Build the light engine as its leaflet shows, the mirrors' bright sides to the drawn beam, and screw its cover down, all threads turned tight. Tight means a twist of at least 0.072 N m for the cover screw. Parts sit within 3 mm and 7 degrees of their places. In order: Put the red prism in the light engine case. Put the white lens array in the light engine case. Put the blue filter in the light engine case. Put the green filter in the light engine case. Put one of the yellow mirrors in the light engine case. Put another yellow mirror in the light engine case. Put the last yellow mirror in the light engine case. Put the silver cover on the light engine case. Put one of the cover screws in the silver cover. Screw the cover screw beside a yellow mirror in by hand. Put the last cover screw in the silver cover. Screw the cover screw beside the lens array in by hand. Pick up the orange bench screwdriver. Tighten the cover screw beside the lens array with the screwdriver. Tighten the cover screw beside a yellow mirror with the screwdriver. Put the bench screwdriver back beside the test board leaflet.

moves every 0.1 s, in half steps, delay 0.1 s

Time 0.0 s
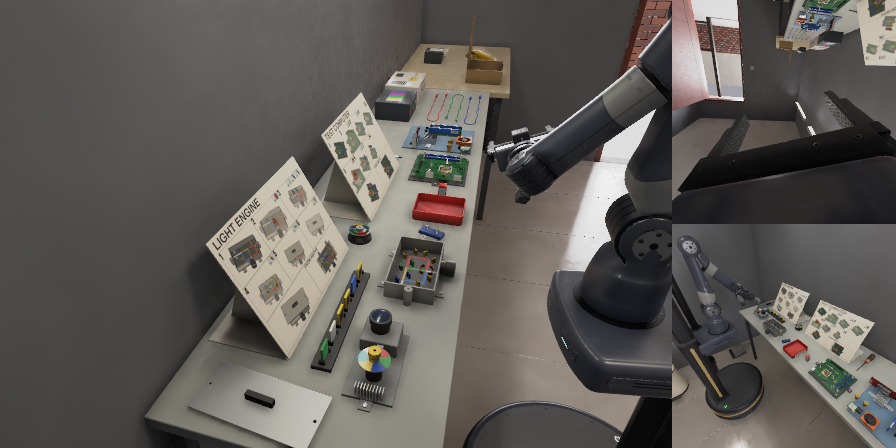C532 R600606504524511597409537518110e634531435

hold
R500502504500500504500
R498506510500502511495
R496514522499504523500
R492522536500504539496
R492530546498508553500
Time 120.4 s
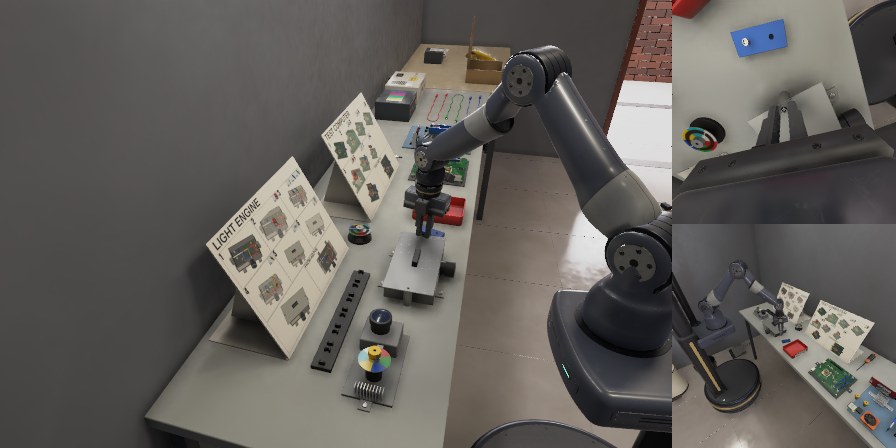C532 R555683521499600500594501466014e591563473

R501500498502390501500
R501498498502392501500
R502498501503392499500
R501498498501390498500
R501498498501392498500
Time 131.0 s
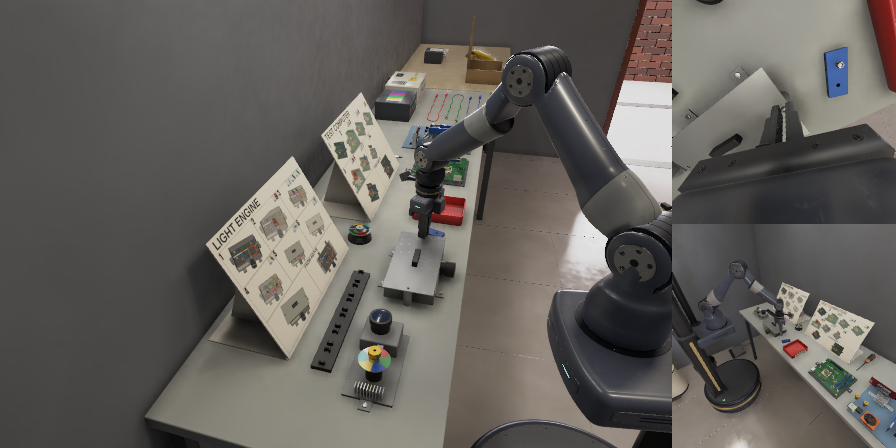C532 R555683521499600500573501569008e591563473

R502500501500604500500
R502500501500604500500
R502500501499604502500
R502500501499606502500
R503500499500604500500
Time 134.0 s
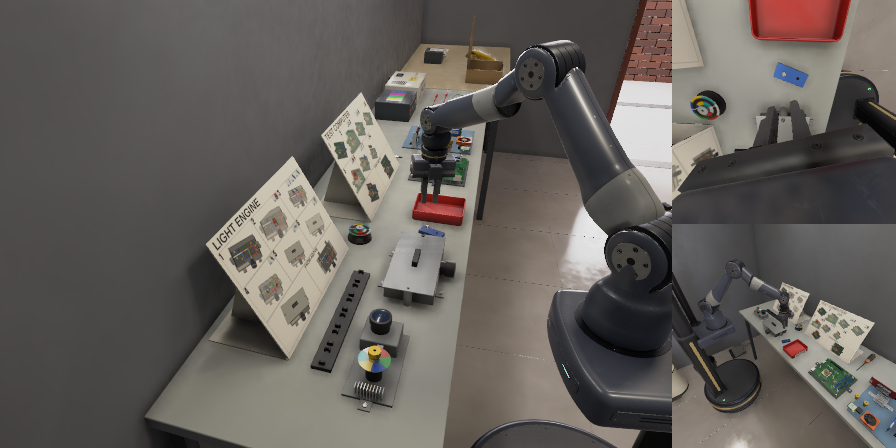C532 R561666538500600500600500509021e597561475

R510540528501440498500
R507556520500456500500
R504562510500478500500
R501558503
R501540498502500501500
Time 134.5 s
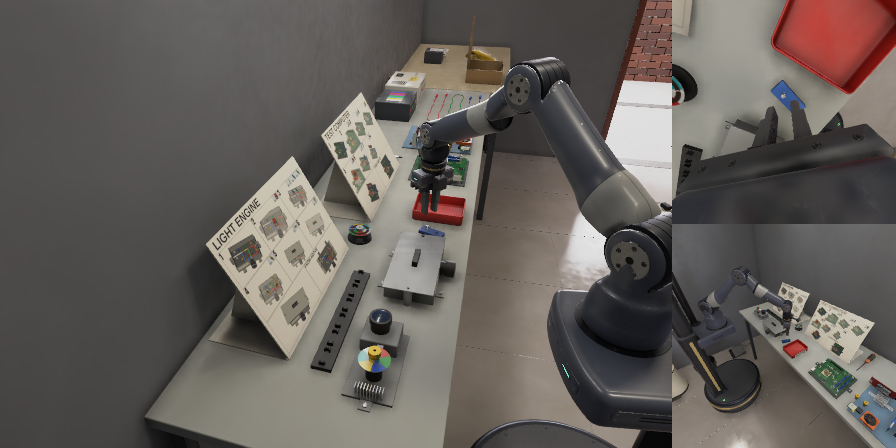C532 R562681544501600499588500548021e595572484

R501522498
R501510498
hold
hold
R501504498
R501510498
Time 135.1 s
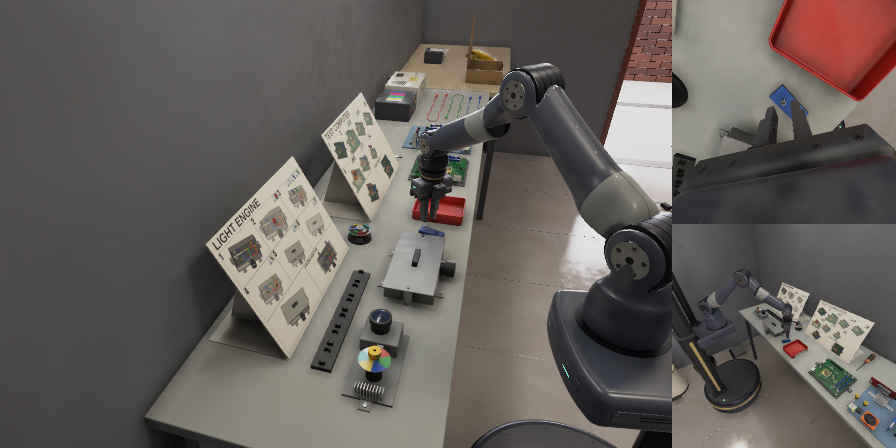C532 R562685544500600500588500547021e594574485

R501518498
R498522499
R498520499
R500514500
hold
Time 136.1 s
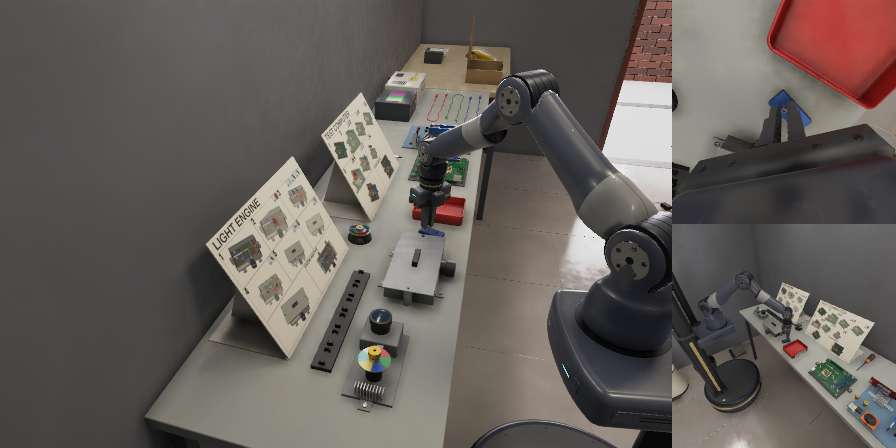C532 R562690544500600500588500547008e593577486

hold
hold
R501490498
R501476498
R501456498
R501436498
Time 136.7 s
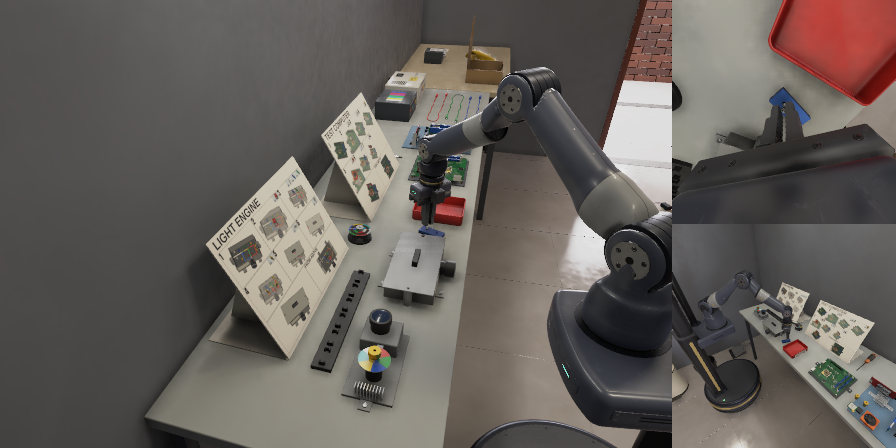C532 R562686544500600500588500547008e594574485

R501418496500498500500
R499412491502492501500
R493418475505472504500
R487432458509450506500
R481458449513436505500
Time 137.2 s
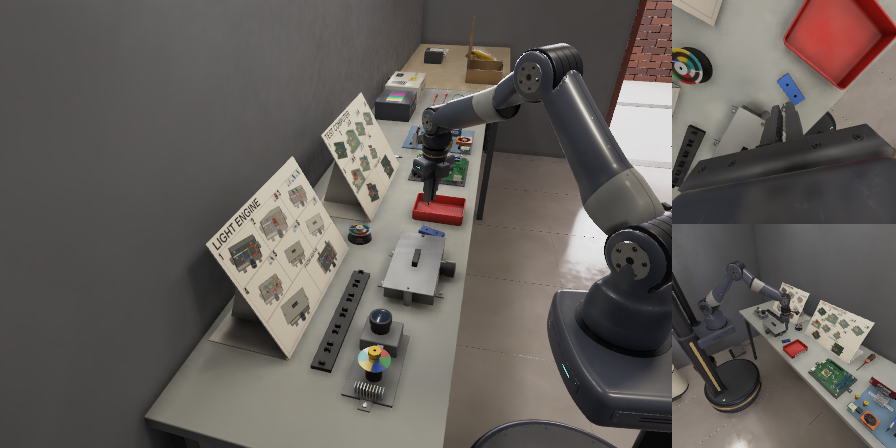C532 R560664539497600504576500565008e598560474

R479480446517430507500
R479492444517430505500
R479496444518430503500
R479498444519430501500
R480498442520430499500
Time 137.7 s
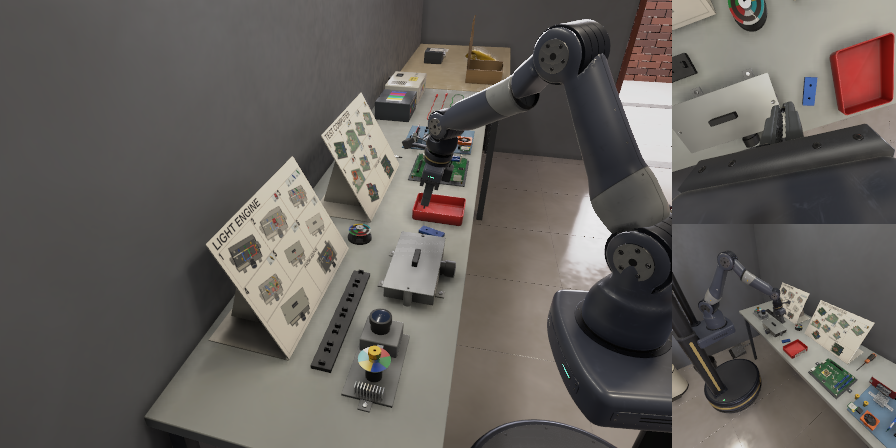C532 R555661525488598514526490596008e600551464

R480500442521428496500
R481500441520428493500
R481498441517430490500
R481498441516430487500
R481500441512430486500
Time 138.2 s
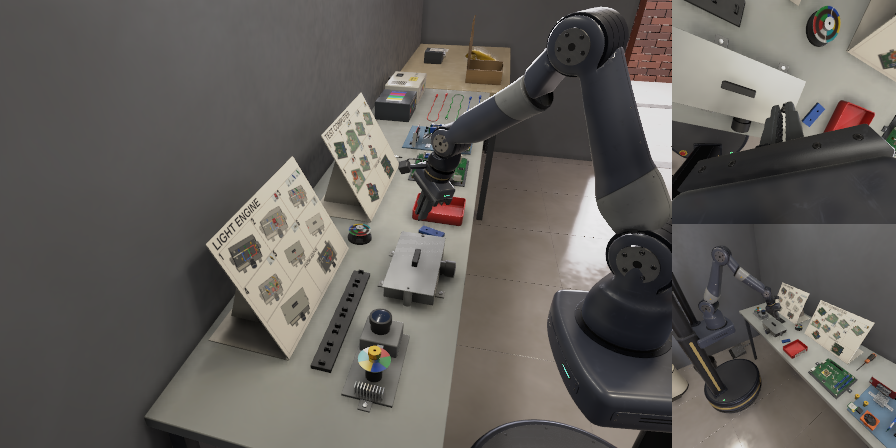C532 R549661508481596521453472584008e600544451

R482500439511430483500
R484500438509430482500
R483500439506430481500
R483500439502428479500
R483500439499430480500
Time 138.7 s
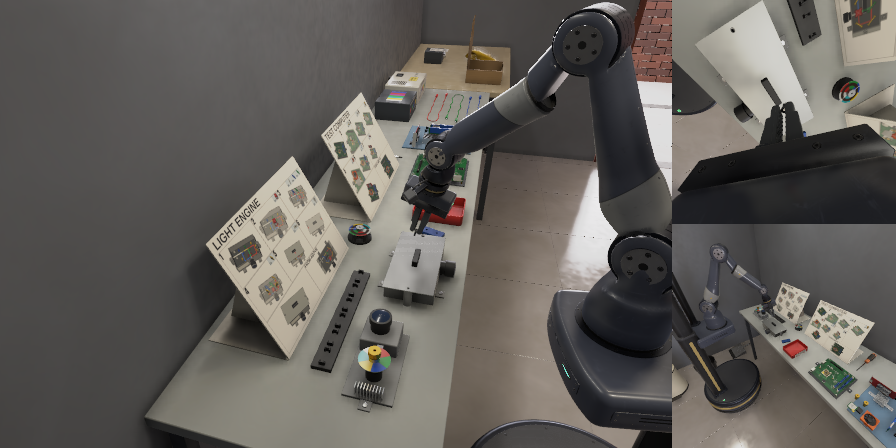C532 R545661492484597517410479539008e598542445

R484500438497430481500
R485502440495430481500
R485504440494430483500
R485508440493430484500
R486518443492434488500
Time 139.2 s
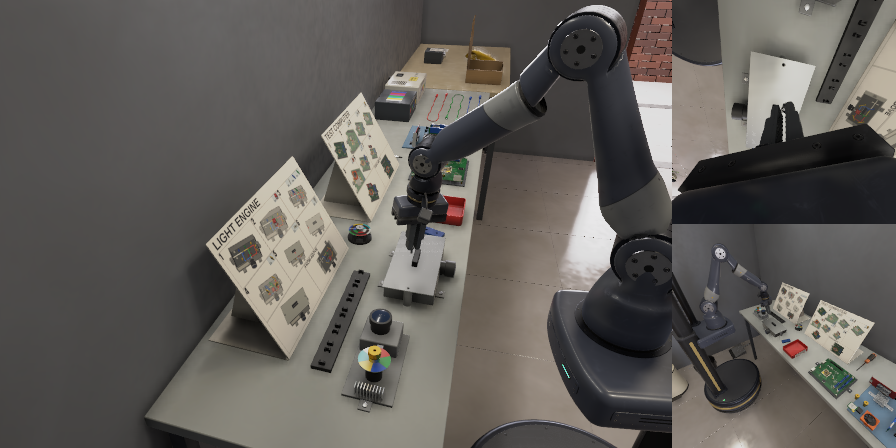C532 R540662474495600505406497467008e593542440

R488532450491442490500
R493544469494464493500
R498552488497486497500
R501542498
R501526498
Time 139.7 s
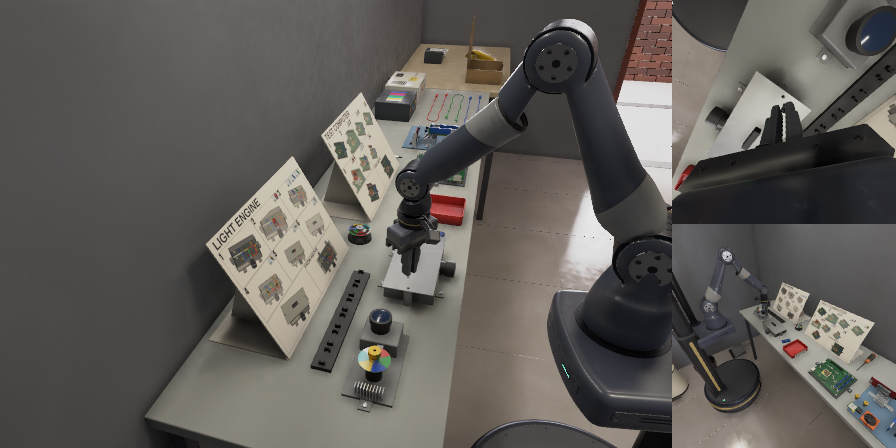C532 R538673466501600500419500441008e586547441

R501512498
R502502501
hold
hold
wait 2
R502502501
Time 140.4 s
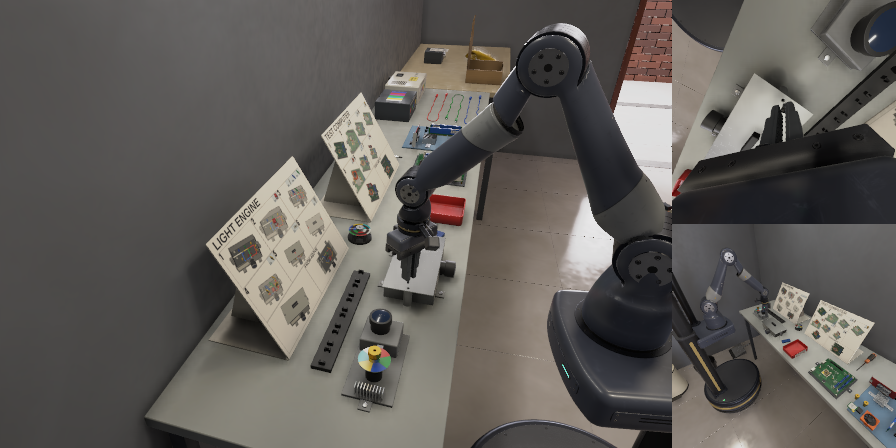C532 R538675466500600500419500441008e583549442

R502504501
R501506503
R501508503
R501508503
R502508501
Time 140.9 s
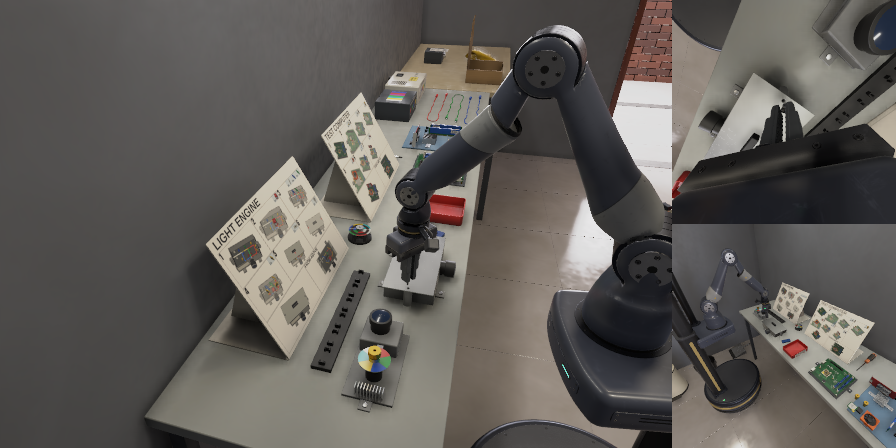C532 R538677467500600500419500441008e582550443

R502506501
R503506499
R503504497
R503504497
R501504498
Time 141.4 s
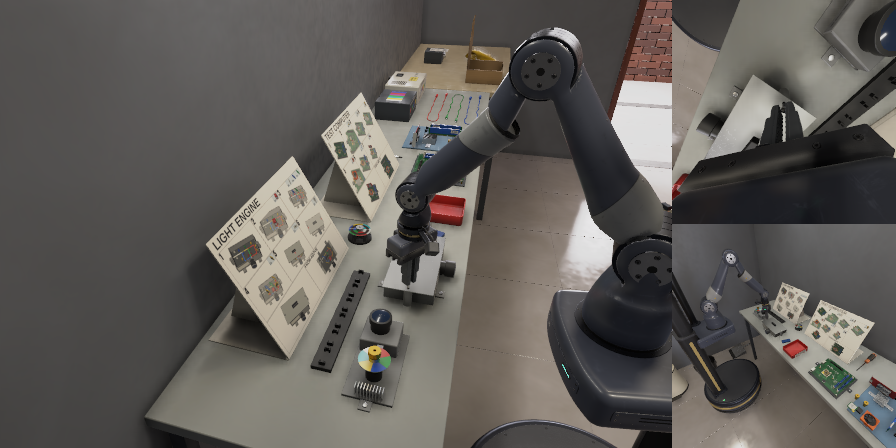C532 R539679467500600500419500441008e581550443

R500506500
R502508501
R502508501
R503508499
R500510500
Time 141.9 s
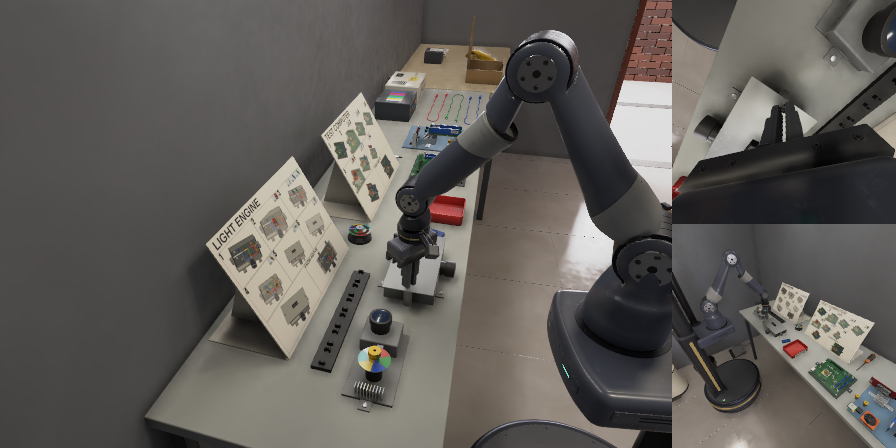C532 R539681467500600500419500441008e580551444

R500510500
R500508500
R500498500
hold
hold
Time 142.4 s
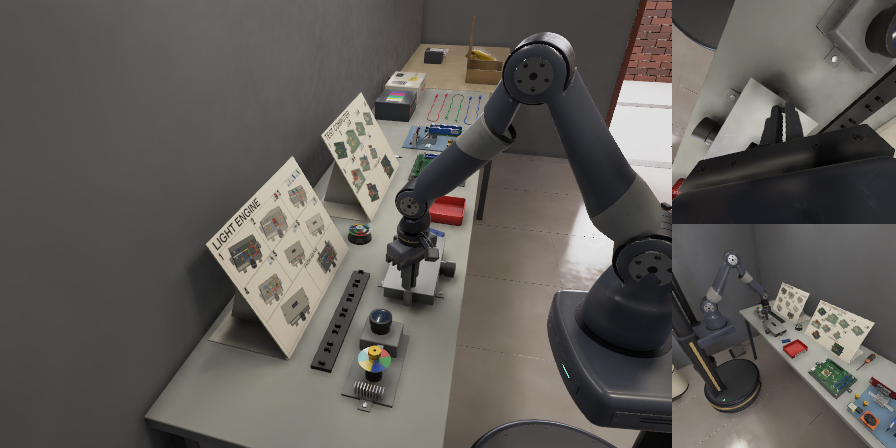C532 R539682467500600500419500441008e580552444

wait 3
R500498500499544502500
R500500500499592502500
R500498500500608500500
R500498500500608500500
R500498500499606502500
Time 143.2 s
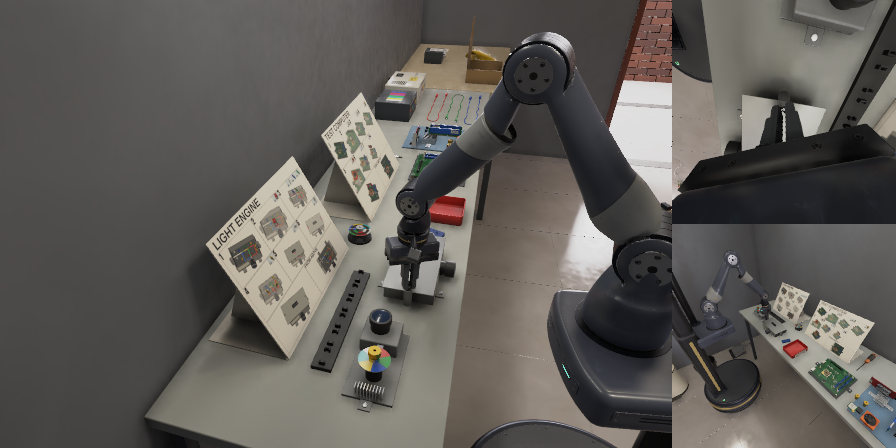C532 R539682467500600500400500493008e580552444

R500500500499606502500
R502498501498610499500
R502498501498612499500
R502500501500610500500
R503500499500608500500
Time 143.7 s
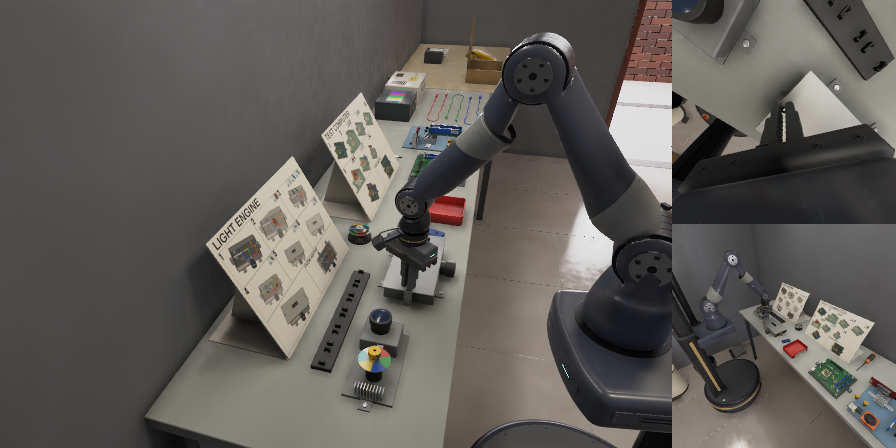C532 R539682467500600500443500582008e580552445

R503498499500610500500
R503498499500610500500
R503500499497608501500
R503500499497608501500
R503498499498610499500
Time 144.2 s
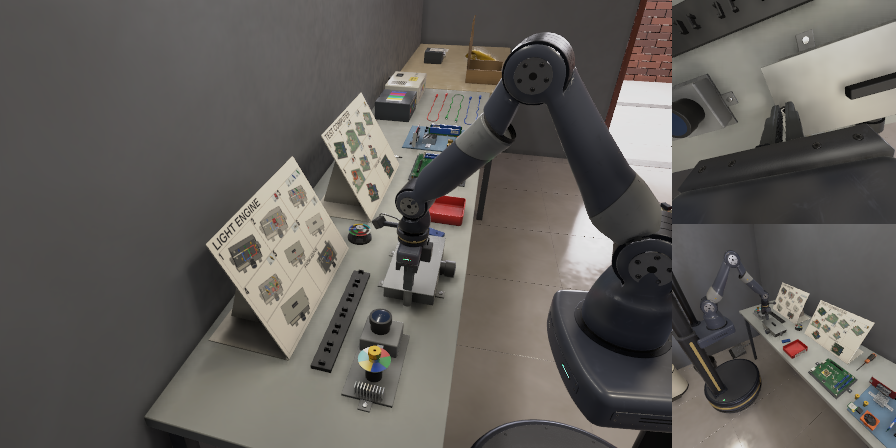C532 R539682467500600500551500586008e580552445

R501498498500608500500
R501498498500610500500
R501498498498610499500
R501498498497610501500
R501498498499610502500
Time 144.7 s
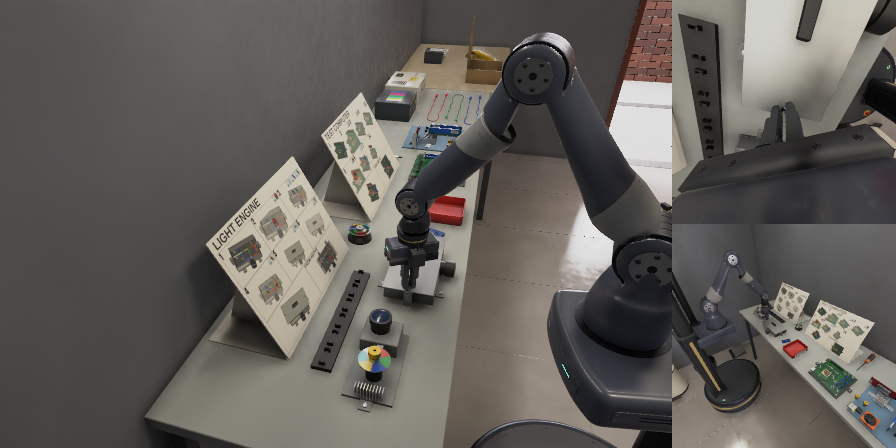C532 R539682467500600500599500512008e579552445

R501498498500610500500
R501498498500610500500
R501498498499608502500
R501498498499608502500
R501498498497608501500
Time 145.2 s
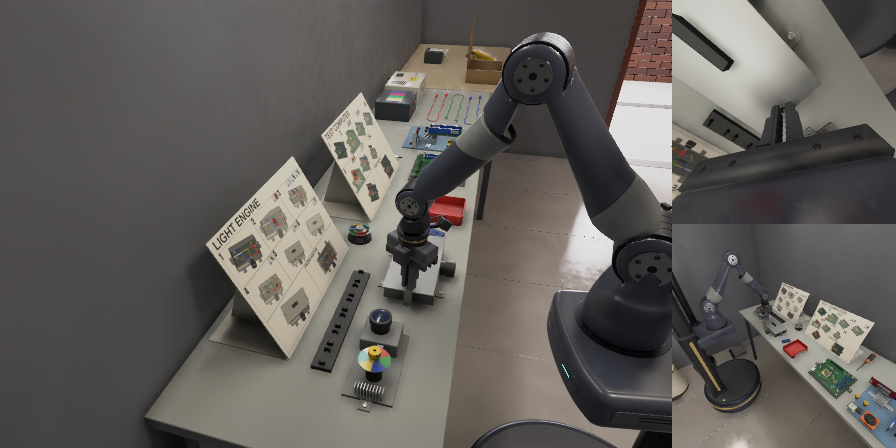C532 R539682467500600500560500420008e580552445

R501500498498602499510
R501498498500564500507
hold
R500498500500504500500
R500500500500492500500
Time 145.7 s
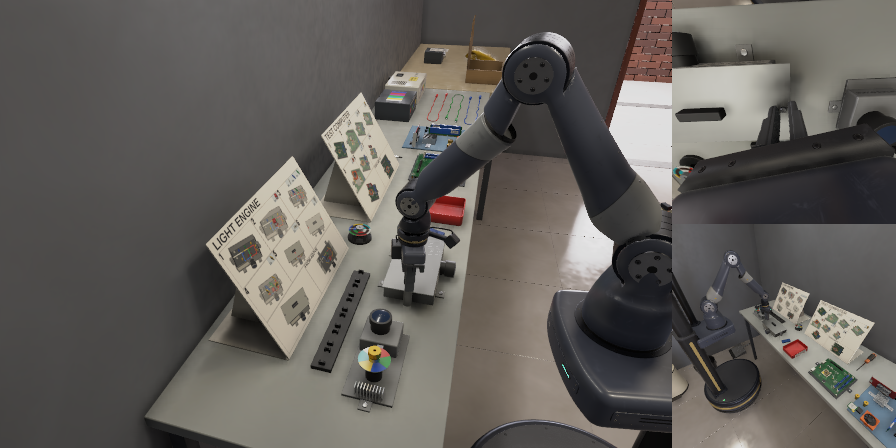C532 R539682467500600500495500400015e580552444

R500500500500454500500
R502500501500412500500
R502498501500396500500
R502498501500392500500
R500500500500390500500
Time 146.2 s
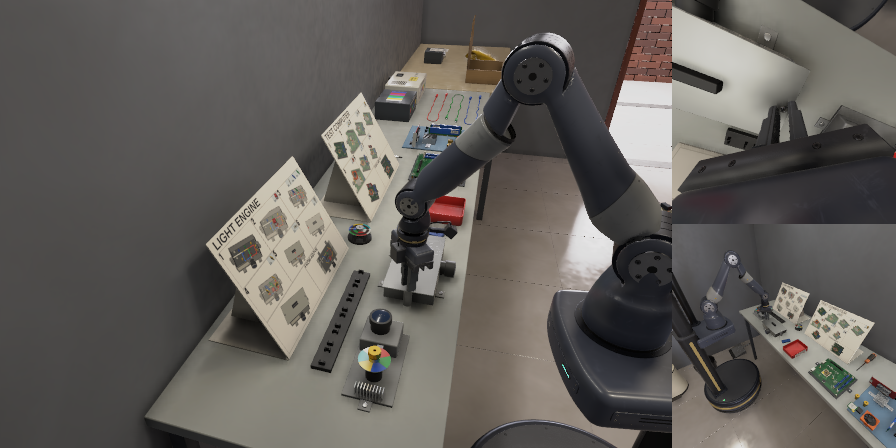C532 R539682467500600500556500417015e579552445

R500500500500392500500
R503498499500392500500
R503498499500390500500
R502500501500392500500
R500500500500392500500
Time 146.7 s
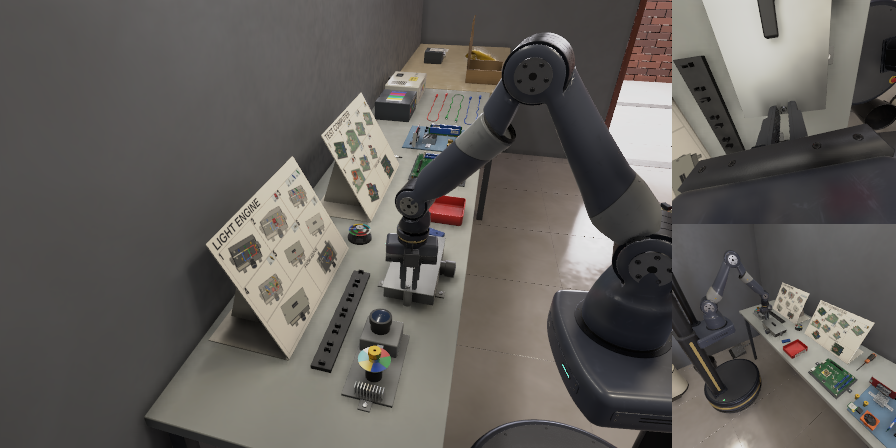C532 R539682467500600500600500496015e579552445

R500498500500390500500
R503498499500392500500
R502500501499390502500
R502500501501392503500
R500498500502390501500
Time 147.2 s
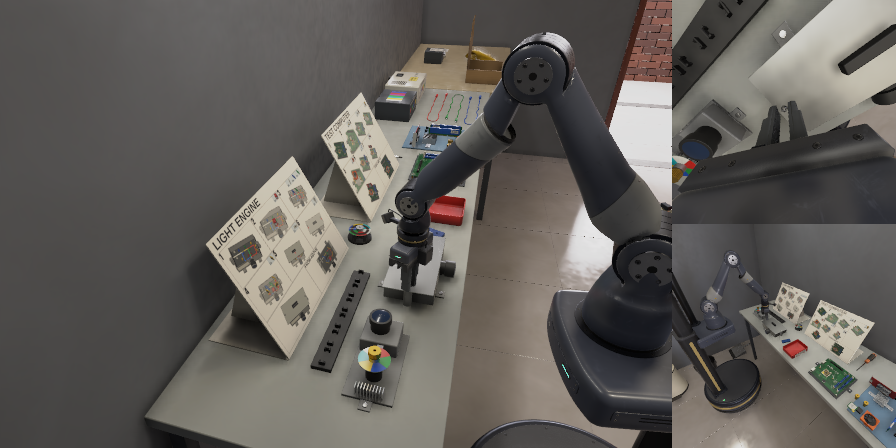C532 R539683467500600499545501589015e580552445

R501498498501390498500
R502500501500392500500
R502500501502392501500
R502498501502390501500
R501498498500390500500
